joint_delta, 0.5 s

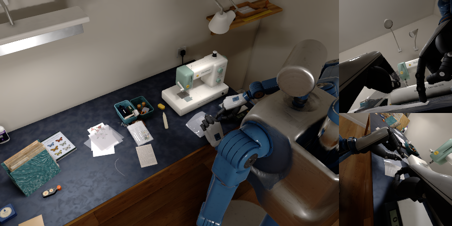R joints 53 71 -88 123 56 -29 5, 530 -247 8, 5 5 -100, 58 81 6, 0, tips 46 110 134, 41 156 172, 8 57 91, -14 53 84, -31 54 77. L joints -2 10 -55 94 53 61 -47, 570 -93 80, 97 -23 -10, -14 -19 -97, 0, tips 18 -53 177, 24 -71 178, 9 -64 89, -15 -61 79, -31 -60 72. Torso joints 379. Camera -285 831 1328, 57 -42 -70, -57 -82 3

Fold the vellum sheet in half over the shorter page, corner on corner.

R498499499497500504498500t501500500i500499500m500500500r500500500l500500500 Lt504483495i503513496m500500500r500500500l501500501
